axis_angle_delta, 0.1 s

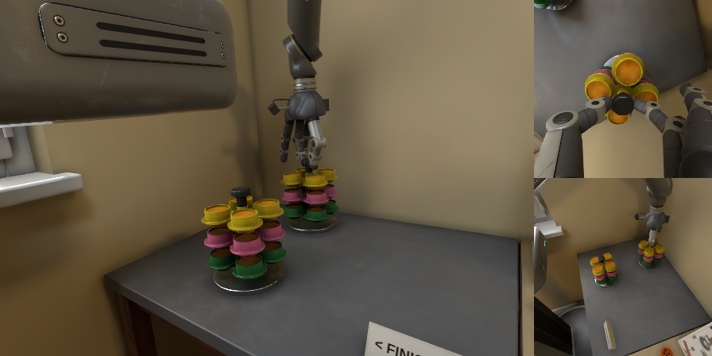R 660 150 183, 0 0 -100, 54 84 0, 30, tips 0 -28 175, 30 98 175, 0 25 178, -30 101 174. Camera -59 -277 324, 76 61 -22, 61 -79 -8

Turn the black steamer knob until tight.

position: -0.1 0.0 0.0; rotation: 0.00 0.01 -1.00 25.7; gripper: 1.5; thumb: 0.0 0.9 -0.3; index: 0.0 -0.3 0.2; middle: 0.0 -1.7 -0.6; ring: 0.0 -0.2 0.1
